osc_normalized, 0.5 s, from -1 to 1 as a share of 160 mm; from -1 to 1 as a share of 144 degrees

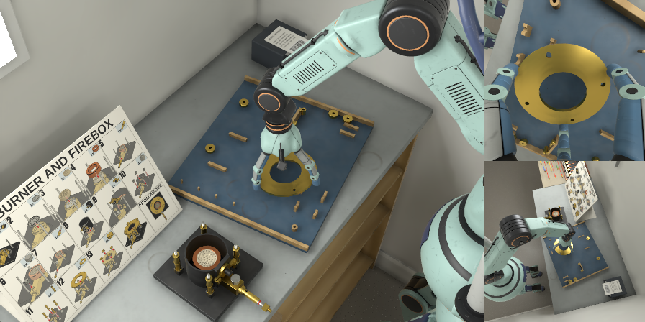R 431 126 61, -14 -2 -99, 98 13 -14, 142, tips 0 -82 146, 68 38 147, -68 38 147. Base. Camera -48 901 1229, 39 -49 -78, -79 -61 0

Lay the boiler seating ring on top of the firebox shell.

[-0.005, 0.189, 0.516, 0.001, -0.014, -0.016, -0.79, 0.000, 0.000, 0.000, 0.000, 0.000, 0.000, 0.000, 0.000, 0.000, 0.000, 0.000, 0.000]
